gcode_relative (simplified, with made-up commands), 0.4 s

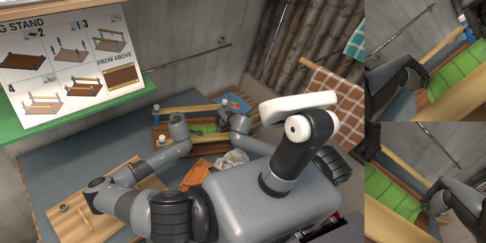R 552 -194 910, 29 -4 -96, 95 -13 29, 0, tips 15 39 123, 24 49 124, 6 49 124, -13 48 121. L 583 0 908, 27 -8 -96, -92 28 -28, 0, tips 17 -47 122, 25 -59 124, 6 -55 125, -13 -51 121. Base. Camera -119 312 1730, 64 -30 -71, -36 -93 7

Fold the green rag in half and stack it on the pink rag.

T1 G91 G1 X8.0 Y-1.3 Z-6.0 A0.3 B-0.7 C-0.7 S0.0
T2 G91 G1 X8.4 Y-1.7 Z-5.5 A-0.2 B-0.9 C-0.5 S0.3
